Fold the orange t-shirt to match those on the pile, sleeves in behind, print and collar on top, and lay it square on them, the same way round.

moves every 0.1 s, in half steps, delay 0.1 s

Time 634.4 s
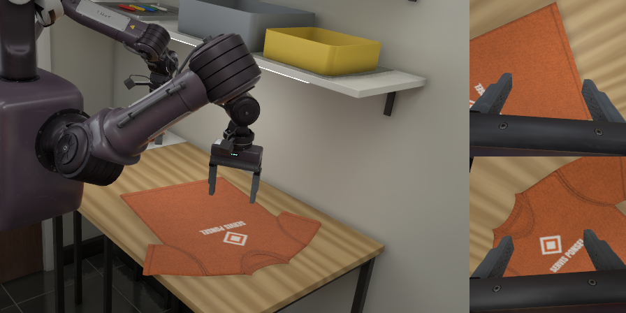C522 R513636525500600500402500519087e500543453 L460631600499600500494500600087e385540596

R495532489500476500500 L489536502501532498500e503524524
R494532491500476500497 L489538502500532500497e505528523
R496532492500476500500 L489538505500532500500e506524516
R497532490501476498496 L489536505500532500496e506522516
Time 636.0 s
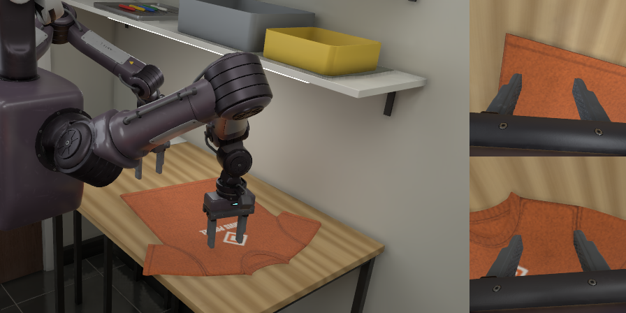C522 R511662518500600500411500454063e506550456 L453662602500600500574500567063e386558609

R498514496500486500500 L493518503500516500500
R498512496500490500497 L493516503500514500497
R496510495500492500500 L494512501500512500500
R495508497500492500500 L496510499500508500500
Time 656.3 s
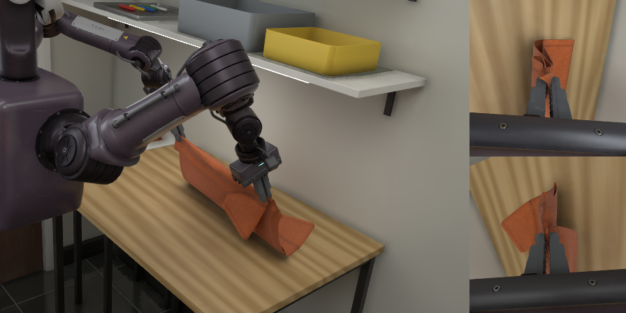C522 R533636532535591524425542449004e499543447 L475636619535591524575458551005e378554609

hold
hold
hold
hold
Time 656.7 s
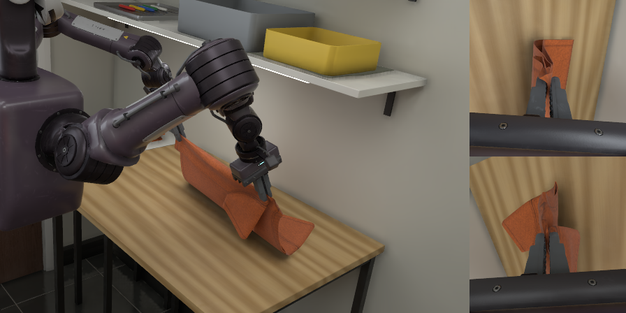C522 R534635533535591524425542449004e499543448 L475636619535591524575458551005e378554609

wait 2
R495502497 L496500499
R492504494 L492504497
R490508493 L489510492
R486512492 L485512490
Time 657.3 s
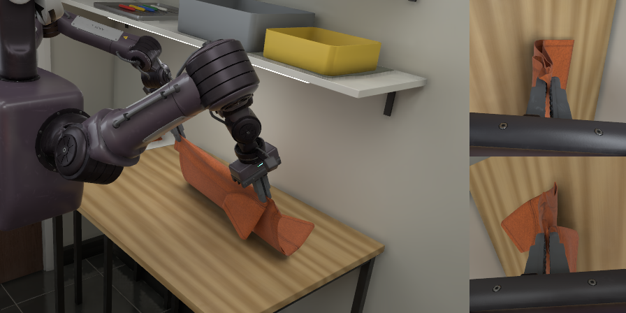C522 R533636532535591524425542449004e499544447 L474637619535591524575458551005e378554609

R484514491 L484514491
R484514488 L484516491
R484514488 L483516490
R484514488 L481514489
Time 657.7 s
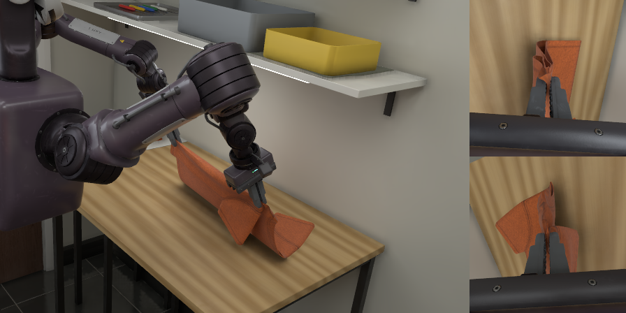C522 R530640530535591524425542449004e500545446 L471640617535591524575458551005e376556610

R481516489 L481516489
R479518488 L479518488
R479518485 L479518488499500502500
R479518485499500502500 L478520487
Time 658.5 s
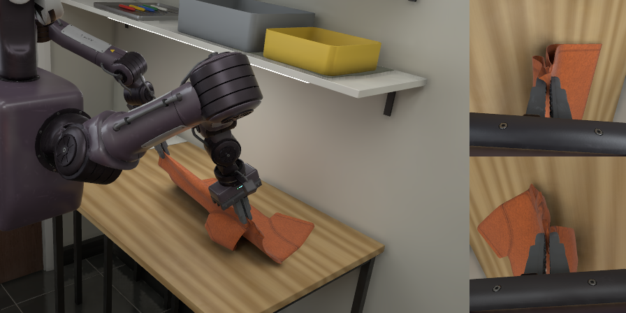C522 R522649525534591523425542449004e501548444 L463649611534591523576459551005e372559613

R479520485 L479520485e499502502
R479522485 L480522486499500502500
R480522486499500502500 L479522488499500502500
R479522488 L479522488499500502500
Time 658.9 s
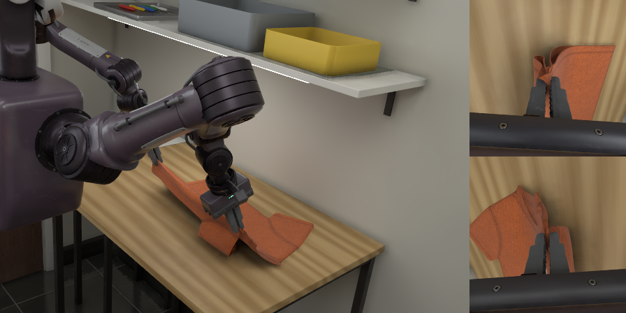C522 R517654521533592523424540449004e503550444 L459654608533592522576460551005e371560614

R479522488499500502500 L478524487499500502500
R480522486499500502500 L478524487499500502500
R480522486499500502500 L479522488498500503500
R479522485498500503500 L479522488
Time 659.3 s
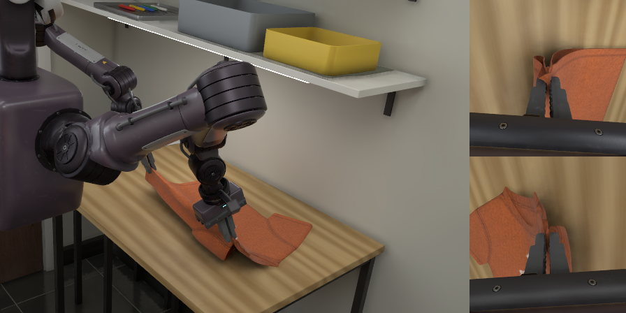C522 R514659519532592522423539448004e504551444 L455659606532592522577461551005e370562614

R480522486 L480524486499500502500
R479522488499500502500 L480522486498500503500
R479520488498500503500 L479520488498500503500e496526509
R479520485 L478522487498500503500e492530511
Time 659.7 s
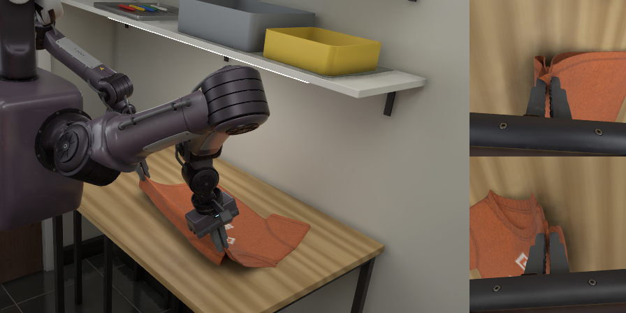C522 R510664516530593521423536448004e505553446 L451664603530593520577464552005e370564615

R479520485498500503500 L478522487498500503500e498518506
R479520485497500505500 L479518485498500503500
R480518486 L480518486498500503500
R481516489498500503500 L481516489498500503500
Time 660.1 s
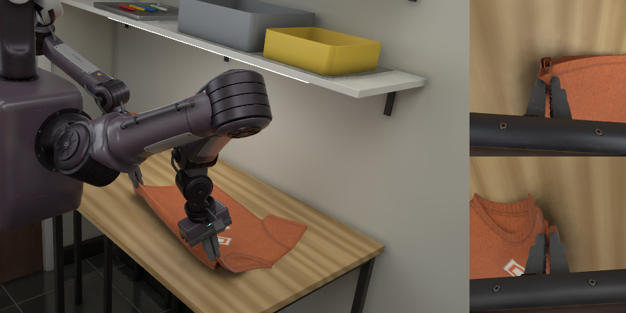C522 R505669513527595518421532447004e507555448 L446669600527595518578467553005e369569617

R481512489498500503500 L481512489498500503500
R484510488 L483510490498500503500
R484510488499500502500 L483510490498500503500
R485508490498500503500 L485510490
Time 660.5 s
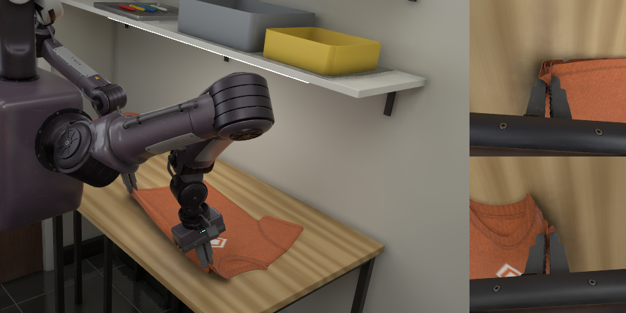C522 R501673511525595517421530447004e508556449 L443672598525595516579470553005e368570617

R487506491 L487508491499500502500
R489506492499500502500 L487506494
R490506493 L489504495499500502500
R493502495 L493502495
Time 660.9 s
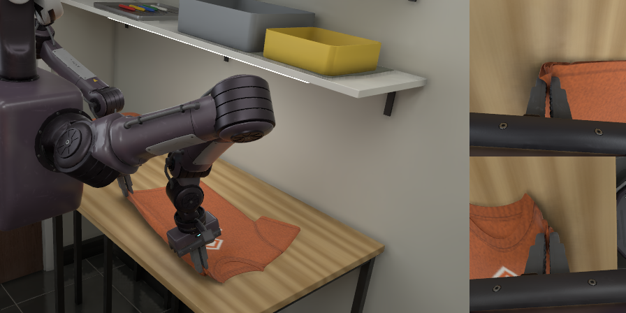C522 R499674509523596516420528446004e509557449 L440674596523596516580472554005e368571618

R497500498
L498500499
hold
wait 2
R498498499499500502509
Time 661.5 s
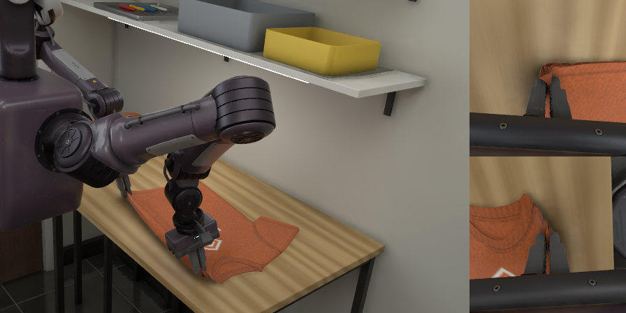C522 R498675509523596516420528446004e509557449 L440675596523596515580472554005e368572618

R498498499499500502510 L498498499500500500507
R498498499500500500508 L498498499499500502500
R498498499500500500519 L497498500499500502518
R498496499499500502500 L497496500499500502500
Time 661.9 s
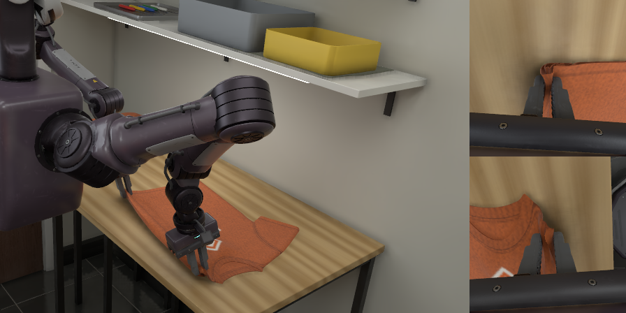C522 R498675509522596516420527446014e509557449 L440675596522596515580473554016e368571618

R498496499498500503519 L498496499499500502510
R498496499 L498496499498500503500
R498496499498500503527 L498496499498500503507
R498496499 L498496499498500503500
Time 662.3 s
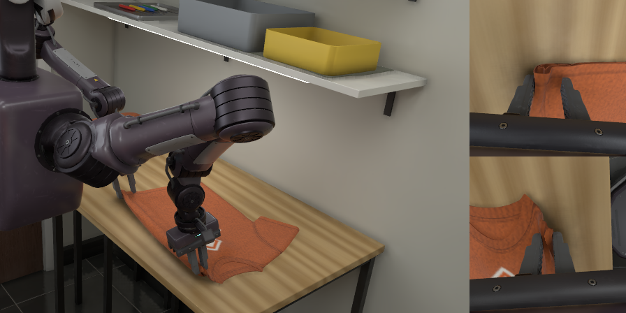C522 R498674509520597514420524446013e508556449 L440674596520597513580476554040e368571618

R498496499498500503531 L498496499498500503504
R498494499497500505500 L498496499499500504500
R498492499497500505511 L498494499498500506500
R498492499497500505500 L498492499497500505500
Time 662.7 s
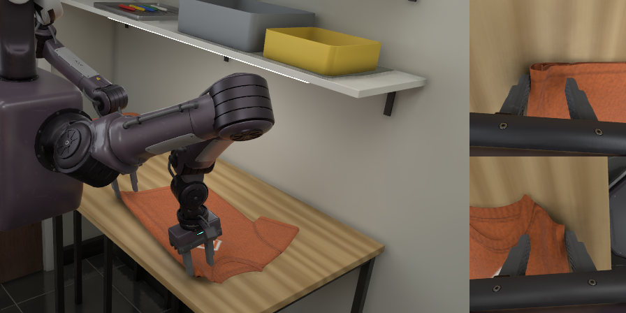C522 R498673509517598512419520445046e508556449 L440673596517598512581480555044e370570617

R498490499497500505500 L498490499497500505504
R498488499497500505500 L497488500497500505500
R500484500497500505503 L500484500497500505500
R500478503497500505500 L502478501497500505500
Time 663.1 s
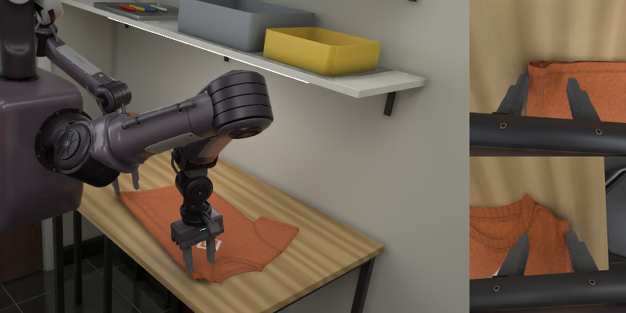C522 R498671509513599509418516445049e507554448 L440671596513599509582484555048e371569617

R503474502497500505500 L502476501497500505500e507482493
R503474502497500505500 L503474502497500505500
R503474502497500505500 L505474503497500505503
R505476503495500504500 L504476505497500505500
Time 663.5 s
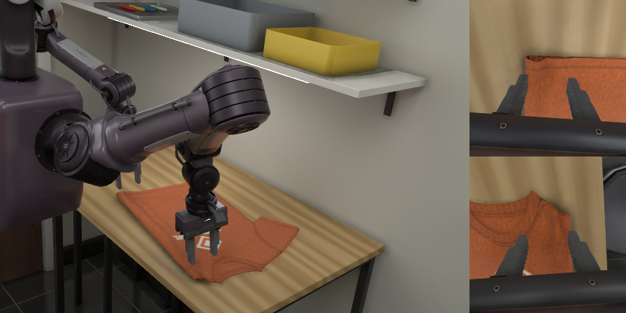C522 R499666510509599507418511444049e505553446 L441666596510599507582488555048e371566616

R507478505497500505503 L504478505497500505504
R507482505 L507482505498500503500
R507488505499500502500 L507488505498500503503
R510494507498500503500 L510494507
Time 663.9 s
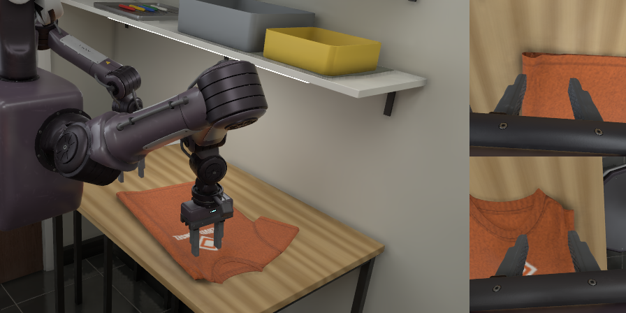C522 R501661511506600505417508444050e504550446 L442661598506600504583493556053e373564615

R513500509498500503504 L515500510499500502500
R520502514 L520502514499500502500
R526500519499500502500 L524502517499500502500
R529500521 L529502521499500502500
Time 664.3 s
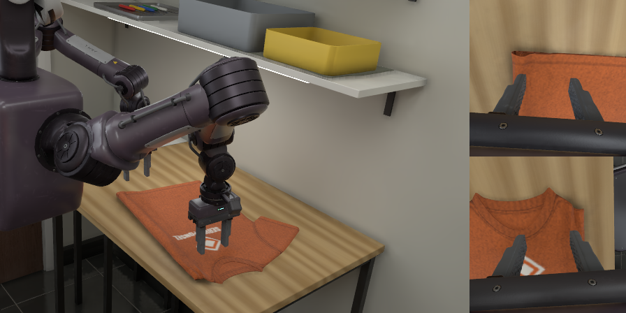C522 R506662514504600503417505444054e505550450 L447662601504600503583495556053e377564614

R534502524499500502500 L535502523499500502500
R537504527 L539502525499500502500
R539504528499500502500 L541502529499500502500e544502487
R541502529499500502500e513510536 L541504529499500502500e546502484
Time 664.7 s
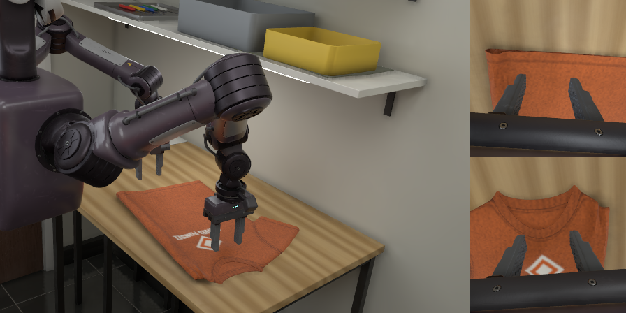C522 R513663519503600502417503444054e506550455 L455662606503600502583497556053e383565613

R544502529e517518532 L544504529499500502503
R544502529499500502500e514516535 L544504529
R542504530e510512541 L542502530
R541502529e511516537 L539504528500500500500
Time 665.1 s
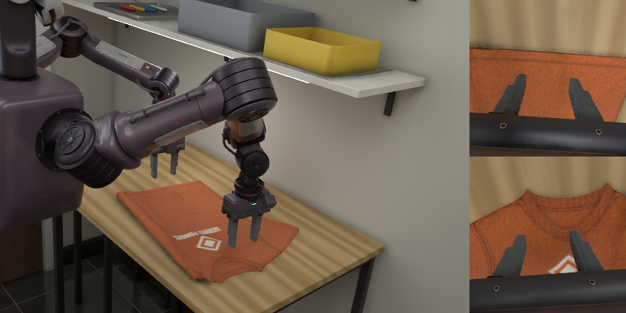C522 R525664527501600501417501444054e509553464 L466664613501600501583499556056e395567609

R537502527500500500503e512522531 L537502527
R534502524e511520533 L534502524500500500500
R529502521500500500500 L529502521
R524500517 L526502519500500500500
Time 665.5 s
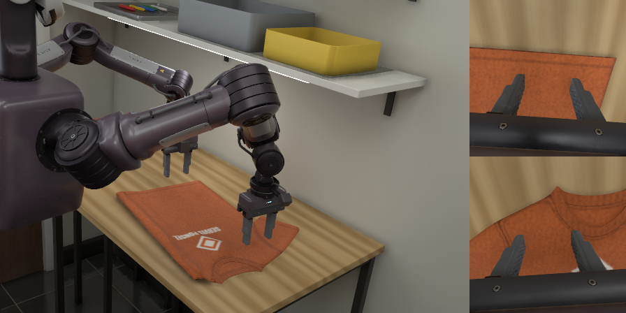C522 R532665532500600501417501444057e511556468 L474665618500600500583499556056e402569605

R520500514500500500500 L518502516
R514500512 L512500511
R507500507 L508498506500500500500
R502498501
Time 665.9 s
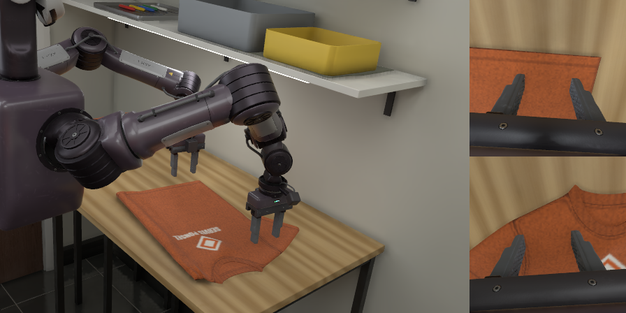C522 R537665535500600500417500444057e511557473 L479665621500600500583500556056e409571601

hold
hold
R497498500
hold
hold
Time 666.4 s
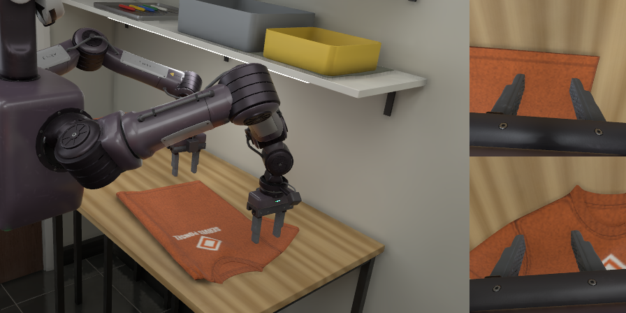C522 R537665535500600501417500444057e511557473 L479665621500600500583500556056e409572601

R496502499 L496504499
R496506499500500500497 L494508498500500500497
R495512497 L494514498
R495516497 L494518498
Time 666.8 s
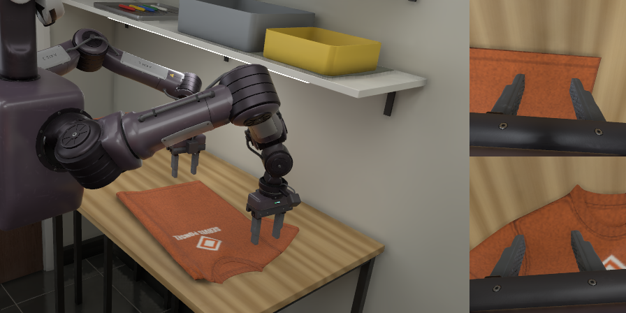C522 R537667535500600501417500444053e512558474 L478667621500600500583500556056e409573602

R493522495 L492522497
R492524497498500499497 L491524496
R492524497 L491524496
R494522498 L493522495500500500497
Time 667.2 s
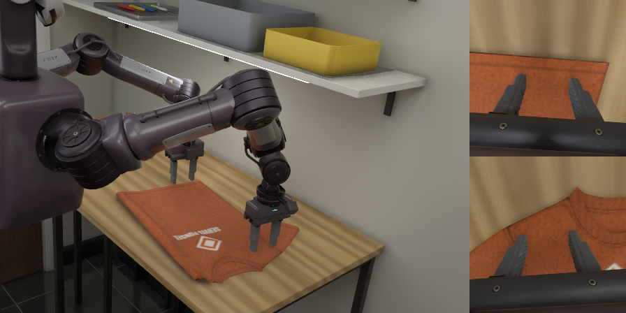C522 R536672534500600500417500444051e513560475 L477673621500600500583500556053e409575603

R495520497 L495520497
R497516498 L496516499
R497512498 L496512499
R496508499 L496508499
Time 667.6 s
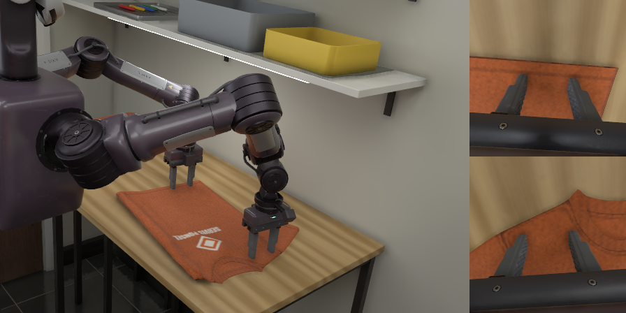C522 R536677534500600500417500444051e513562476 L477677620499600500583500556050e409578603

R497504500 L496506499
R497502500500500500497 L497504500
R498502499500500500509
hold
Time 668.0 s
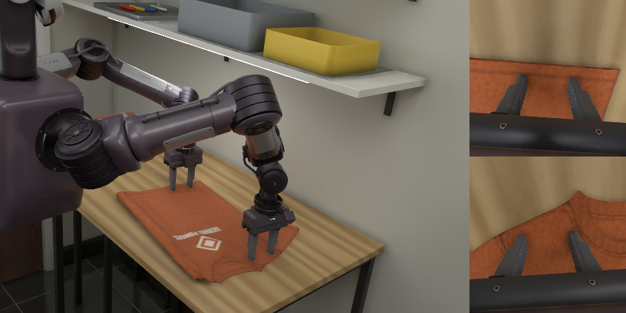C522 R535677534500600500417500444051e514563476 L477677620500600500583500556050e409578603

hold
hold
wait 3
R496502499500500500497 L497504498500500500496
R494502498500500500492 L495504497500500500492
